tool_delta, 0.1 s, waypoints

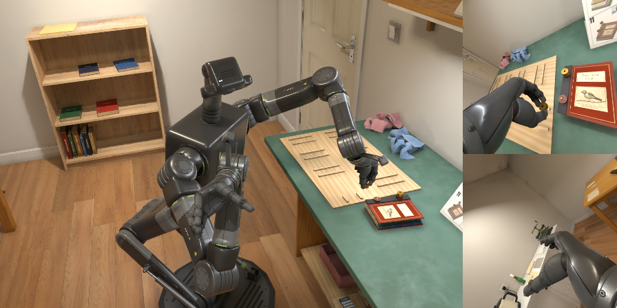R -49 566 694, 38 -4 -92, -92 0 -38, 96, tips 15 -12 123, 21 106 124, 4 106 125, -13 107 122, -28 104 102. L 411 862 1195, 0 100 0, -70 0 -72, 13, tips 15 -32 124, 24 -62 125, 6 -59 126, -10 -42 59, -22 -41 53. Base. Camera 955, -3 51 86, 100 6 0

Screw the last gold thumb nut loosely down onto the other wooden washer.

R501500499500500500500 L541492499500501494487t499493498i500502500m500504499r500500499l500500499 B500500500
